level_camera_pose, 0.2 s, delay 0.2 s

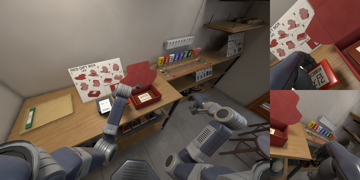R 348 472 334, 2 94 34, 6 -34 94, 36, tips 15 22 124, 21 72 125, 4 72 125, -12 72 122, -27 75 109. L -98 530 409, 0 100 0, 48 0 -87, 70, tips 13 4 124, 21 -81 125, 4 -82 125, -13 -81 121, -27 -79 110. Base. Head 4 46. Camera 1473, 0 72 69, 100 0 0
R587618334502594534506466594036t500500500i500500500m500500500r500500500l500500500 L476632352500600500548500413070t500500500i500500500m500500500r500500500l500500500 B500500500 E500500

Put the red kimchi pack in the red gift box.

L498633364500600500543500410056t500484502i500508500m500504499r500502500
